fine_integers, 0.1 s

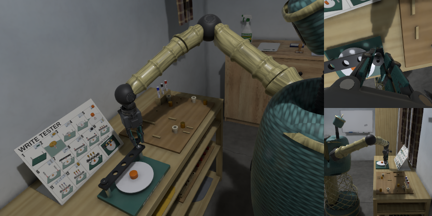R 700 21 150, 0 0 -100, -50 -86 0, 25. Base. Camera 105 595 794, 51 -68 -53, -84 -52 -13
69994,2139,14975,30315,-8209,-44,2478,0,0,0

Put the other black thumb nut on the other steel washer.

69943,2112,14753,30312,-8209,-44,0,-2,1,3
